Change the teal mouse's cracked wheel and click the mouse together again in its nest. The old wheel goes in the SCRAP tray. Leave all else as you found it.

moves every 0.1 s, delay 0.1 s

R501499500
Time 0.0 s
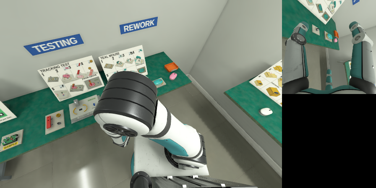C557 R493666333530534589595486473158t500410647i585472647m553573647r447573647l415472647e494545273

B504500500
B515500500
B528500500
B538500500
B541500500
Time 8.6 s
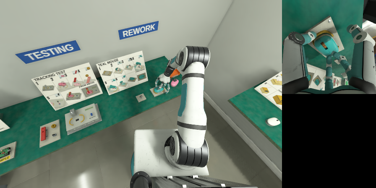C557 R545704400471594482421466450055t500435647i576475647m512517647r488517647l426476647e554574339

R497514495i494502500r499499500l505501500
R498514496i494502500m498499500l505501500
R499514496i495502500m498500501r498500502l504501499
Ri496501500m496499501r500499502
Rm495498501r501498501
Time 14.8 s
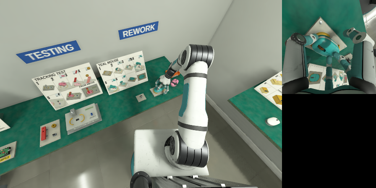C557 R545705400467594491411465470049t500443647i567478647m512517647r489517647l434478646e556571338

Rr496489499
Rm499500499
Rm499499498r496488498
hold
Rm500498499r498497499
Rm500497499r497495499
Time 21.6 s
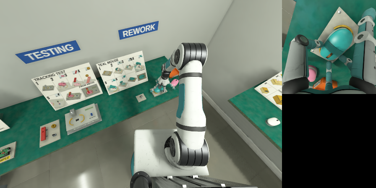C557 R551709402500600500488500599061t500461641i609465633m523531641r477531641l388464629e548568336

Rt500502498i504499496m499499498r501499498
Rt500505494m497496494r503496494
Rt500505494r503496494
R500499499t500503497m500500501r503496495
Rt500501502m500498501r500500502l501500501
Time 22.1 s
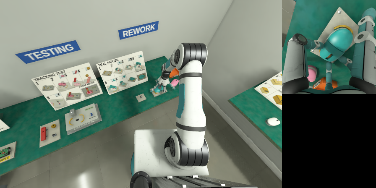C557 R551709402500600500488500599055t500464636i609465633m521530637r480527635l388464629e548569336

Rt500503502i501500499m497495500r501499502l505501504
Rt500506500i498501502m494491497r503497501l506502505
Rt500507498i495501504r503496499l506502505
Rt500508495i495502504m495492495r503496497l506502505
Rt500508495i495502504m496492495l506502505
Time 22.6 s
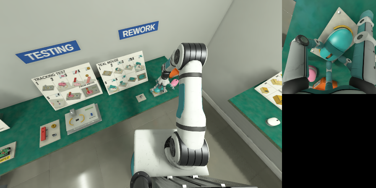C557 R550709402500600500488500599051t500465639i605466636m520530639r482525636l394465634e548569336

Ri496501503l506502504
Ri497501502m497492496l506502504
Rl506502504
Rl507502504
Ri498501501r501499499l507502504
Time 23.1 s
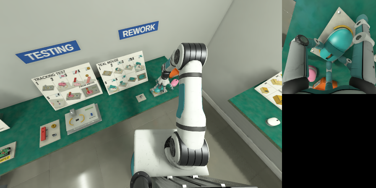C557 R550709402500600500488500599051t500465637i599468640m520530637r483524634l402468641e548569336

Rt500507497i497501502
Ri497501502m497492496l504502502
Ri497501502r500499500l503501501
hold
Rt500506497i502499498m497492497l501500501
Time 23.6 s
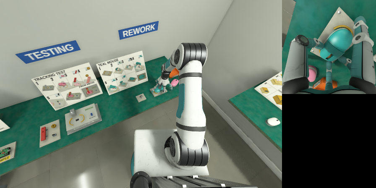C557 R550709402500600500488500599051t500465637i596469643m521530637r482525635l410471645e548569336

Ri502499498m498494498
hold
Ri502499498r501499499
Ri503499498
Rt500506498i504499497
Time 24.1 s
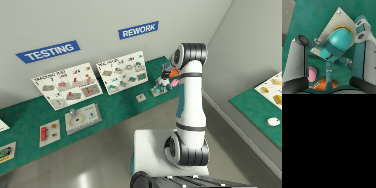C557 R550709402500600500488500599051t500465637i598468640m521530637r483525635l410471645e548569336

Ri504499497m497493497
Ri504499497
hold
hold
R501497500
R501495500
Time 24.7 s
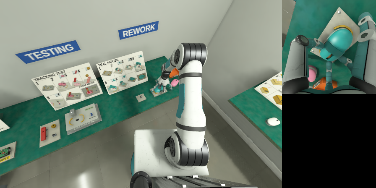C557 R550709402500600500488500599051t500465637i603467637m521530637r483525634l410471646e548569336

R501493499
R501492498
R501491499
R500490499
R500490499
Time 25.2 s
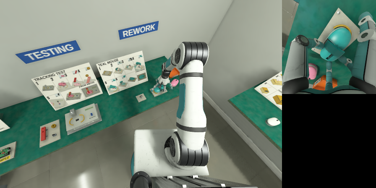C557 R551706402500600500488500599051t500465638i603467636m521530637r483525634l410471646e548567335

R501491499
R501494500
hold
hold
hold
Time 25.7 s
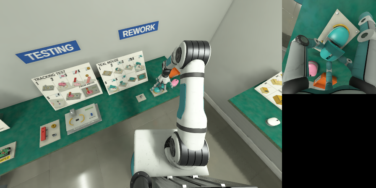C557 R550703403500600500488500599051t500465638i603467636m521530637r483525634l410471646e548565333

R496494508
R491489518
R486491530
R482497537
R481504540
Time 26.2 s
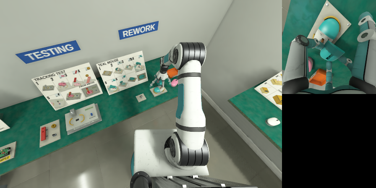C557 R546700413500600500488500599051t500465638i603467636m521530637r483525634l410471646e546567336

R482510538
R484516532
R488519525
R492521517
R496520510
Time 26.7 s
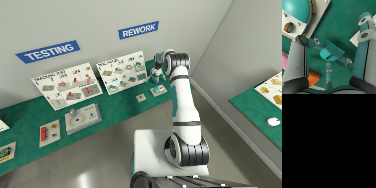C557 R537709431500600499488501599046t500469636i603467636m519526636r483524634l410471646e541590346

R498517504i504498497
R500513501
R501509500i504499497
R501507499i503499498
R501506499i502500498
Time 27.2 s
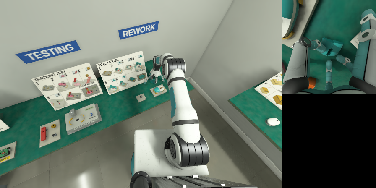C557 R536714432500600499488501599041t500473632i607465634m518523635r483524634l410471646e541595348

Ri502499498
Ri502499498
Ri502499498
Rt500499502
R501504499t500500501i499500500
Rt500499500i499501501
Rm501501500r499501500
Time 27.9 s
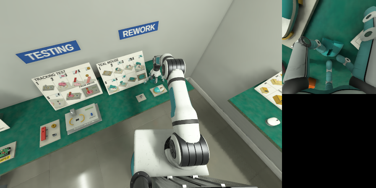C557 R536715433500600499487501599041t500473631i610464631m518523635r483524634l410471645e541596348

Rt500499501
Rt500498501m501502500r499502500
Rt500496503m502503500r498503500
Rt500491509i501499499m504506504r496506504l495499497
Rt500485512i502499499m505508507r494507508l486497491
Rt500481515i502499498m503506508r494507510l484496490
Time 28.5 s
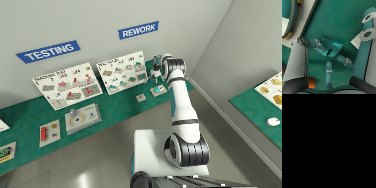C557 R536715433500600500488500599050t500471631i610464631m521528637r480529636l408470644e541596348

Rt500481514i502499499m504506508r497504507l485495489
Rm502503505r498503505l489496492
Rt500483509l493497494
Rt500484507
Rt500483506
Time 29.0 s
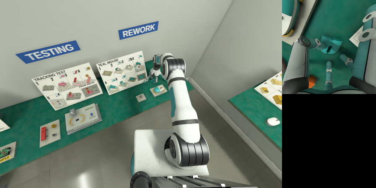C557 R537713434500600499487501599063t500468639i613463629m526535646r475535646l389464631e541596348

Rt500482507
Rt500481507
Rt500497503
Rt500504501
R501503496t500501501m499499500r502498500
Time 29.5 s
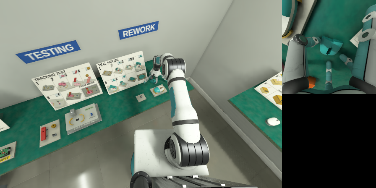C557 R537714433500600500487500599073t500452646i613463629m525535646r474535646l388463630e541595348

R501499497t500506499i497501503m497495499r504494499l502501502
R501490496t500510498i494502505m494491498r507491498l506502505
R503479493t500510498i494502505m495493498l506502506
R508469485t500499501i503499497m503504501r497504501l497499498
R513467475m505507502
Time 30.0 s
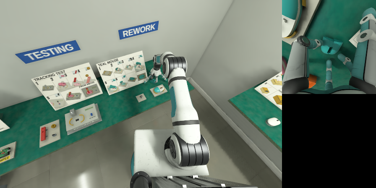C557 R537709430500600500488500599055t500462645i607465634m520528644r480528644l392465634e542586344

R518471466l496499496
R520479461499501500500t500498500i502500498l497499497
R520487462
R518493465l496499497
R515497470499500499500
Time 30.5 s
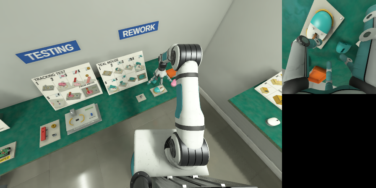C557 R545698415500600500489500599070t500457646i613464629m525535646r475535646l389464631e545569336

R513500476l499500499
R509503483
R506505488
R503503494
hold
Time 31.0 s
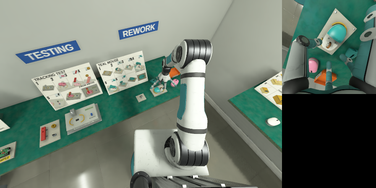C557 R551698403501600499489501599070t500457646i613464629m525535646r475535646l387463629e548563332

R501499499
hold
Rt500504501i501500499m498498501r502498501l498499498
Rt500503502l505502504
Rt500504502r502497501l506502505
Rt500504502m499497501r502496500
Rm499497501r502497500l506502505
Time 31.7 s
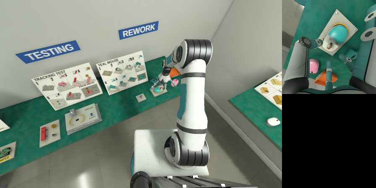C557 R551699403501600499489501599064t500461648i614464628m524533647r477533647l392465633e548563332

Rt500504502m499498501l506502505
Rt500504501m498498501l506502504
Rt500506500m498498501l506502504
Rt500507499m498498501l506502504
Rt500508499m498498501l506502504
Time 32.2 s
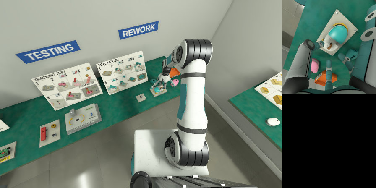C557 R551699403501600499489501599056t500467650i614464628m522530649r478530647l399467639e548563332

Rt500507499m498498501l506502504
Rt500508499m498497501l507502504
Rt500508498m498497500l507502503
R501501499m497496499l507502503
R501508499m497495499l507502503
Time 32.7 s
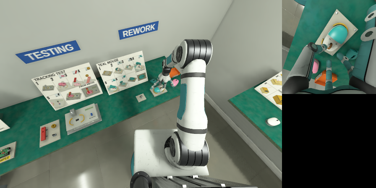C557 R551699403501600499489501599045t500479648i614464628m519527650r478530647l409470644e548563332

R501515499m497496499l507502503
R501517499m497496499l507502503
R501513498m497496499l507502503
R501507498m497496499l507502502
Rm497496499l507503502
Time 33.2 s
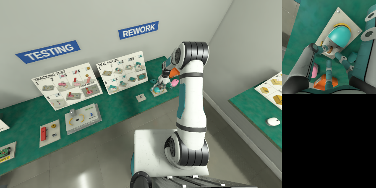C557 R551705403501600499489501599038t500482647i614464628m515521649r478530647l419473649e548567335

Rm497496499l507503502
Rm497496499l507503502
Rt500504500m498497500l507502502
Rm498497500l507502501
Rt500504500l507502501
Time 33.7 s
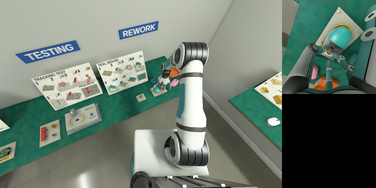C557 R551706403501600499489501599033t500483647i614464628m511515647r478530647l429477651e548567335

Rt500504500m498498500l507502501
Rt500504500m498498500l507502501
Rm498497500l507502501
Rt500502500l507502501
Rt500503499m499497500l507502500
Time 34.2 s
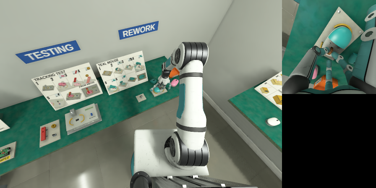C557 R551706403501600499489501599026t500489647i614464628m509512648r478530647l440480653e548567335

Rt500504499l507502500
Rt500504499m499497500l507502500
Rl507502500
Rt500502499l507503500
Rt500501498m499496499l507503500
